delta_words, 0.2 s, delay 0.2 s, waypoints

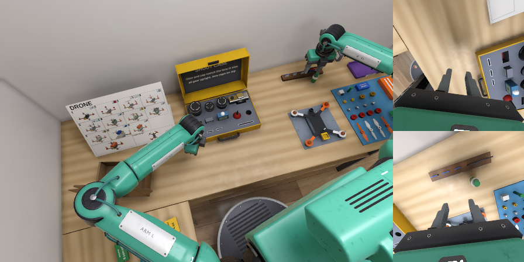R 479 951 720, -1 100 0, 100 1 5, 46. L -75 945 340, 0 100 0, 27 0 96, 32. Base. Camera 1097, -7 91 40, 100 8 0

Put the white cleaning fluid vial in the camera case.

R right 58 down 40 away 30 cw 3 L right 0 B500500500
